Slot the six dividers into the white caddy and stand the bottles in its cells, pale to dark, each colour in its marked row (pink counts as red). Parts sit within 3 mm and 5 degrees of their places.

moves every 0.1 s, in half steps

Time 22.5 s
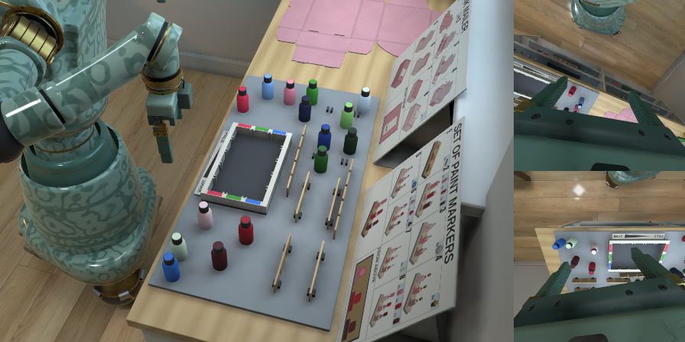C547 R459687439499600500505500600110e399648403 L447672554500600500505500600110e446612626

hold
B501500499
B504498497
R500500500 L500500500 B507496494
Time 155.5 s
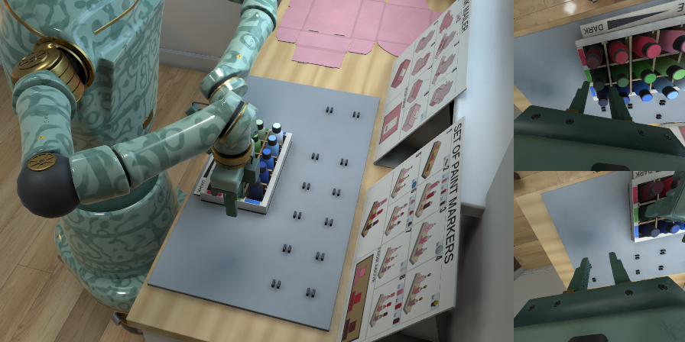C547 R489707414500600500528500596036e427650378 L490721451509599492565500576036e502658524

L509420537
L517432560503500501500
L523448579
L525466591
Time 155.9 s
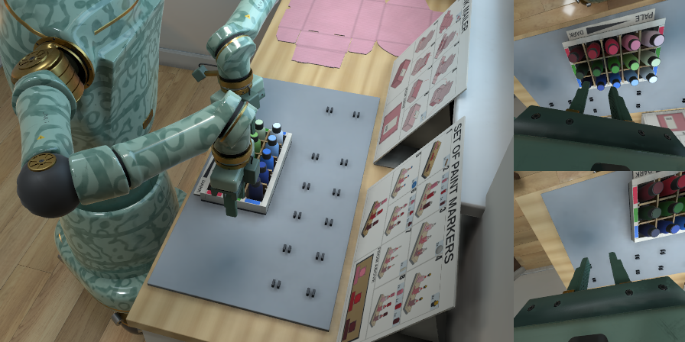C547 R489707414500600500528500596036e427650378 L494708465509599492565500576036e507647536

L525482595503500503500
L527494596
L528500598
L528500598503500503500
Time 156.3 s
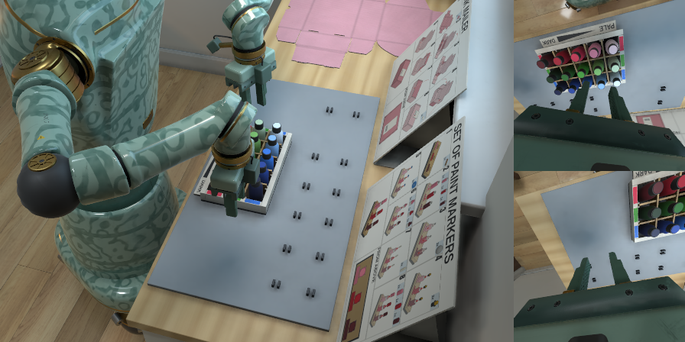C547 R489707414500600500528500596036e427650378 L500706486507600493566501576036e513645557

L528500598
L528500598505500502500
L527500594
L522500581
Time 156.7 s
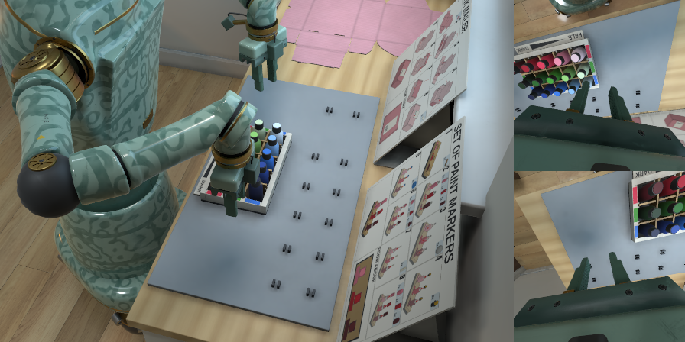C547 R489707414500600500528500596036e427650378 L506706506506600495566500576036e513645578

L517502566503500501500e491516565
L513502549e492514549
L509500533
L505500520
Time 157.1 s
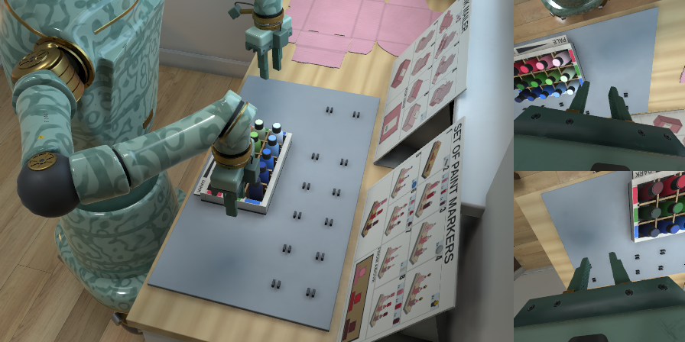C547 R489707414500600500528500596036e427650378 L509706516505600495566500576036e511647590

L501500510
hold
L501498502
hold
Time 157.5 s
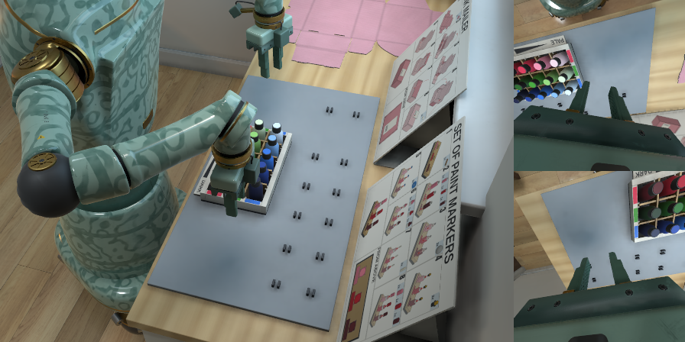C547 R489707414500600500528500596036e427650378 L509706517505600496566500576036e511648591

hold
hold
hold
hold
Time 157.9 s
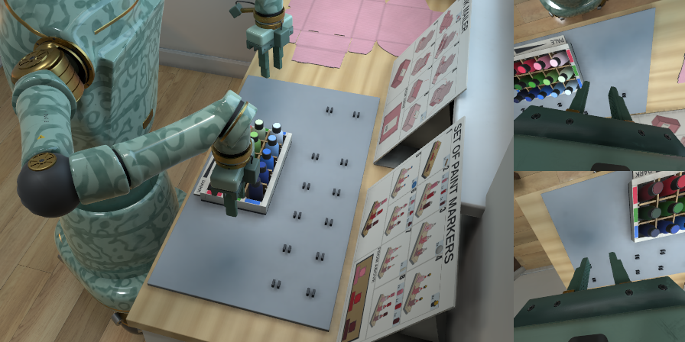C547 R489707414500600500528500596036e427650378 L509706517505600496565500576036e511647591

hold
hold
hold
hold
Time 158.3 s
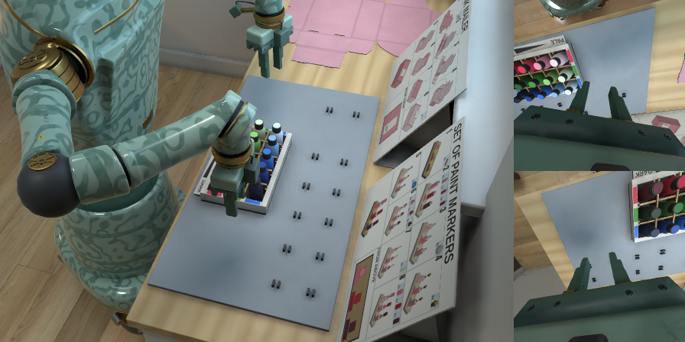C547 R489707414500600500528500596036e427650378 L509706517505600496565500576036e511647591

done
